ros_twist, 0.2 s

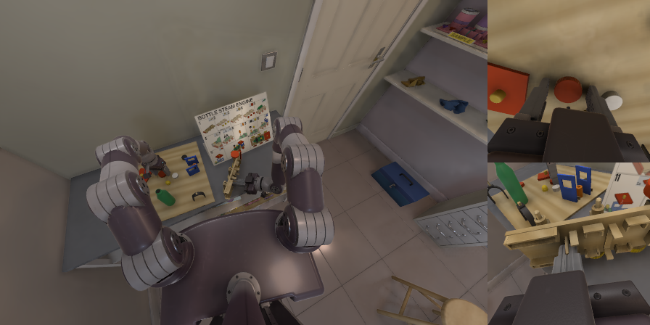R 360 -38 65, 40 81 -42, 89 -45 0, 4. L 517 356 24, -1 0 -100, -27 -96 0, 62. Base. Camera 11 -12 836, 51 -10 -85, -19 -98 0

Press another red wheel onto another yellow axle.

right_twist: {linear: {x: 0.000, y: 0.000, z: 0.000}, angular: {x: 0.00, y: 0.00, z: 0.00}}
right_gripper: {position: 0.000}
left_twist: {linear: {x: 0.002, y: 0.001, z: -0.011}, angular: {x: 0.00, y: 0.00, z: 0.00}}
left_gripper: {position: 0.062}
cmd_vel: {linear: {x: 0.000, y: 0.000}, angular: {z: 0.00}}
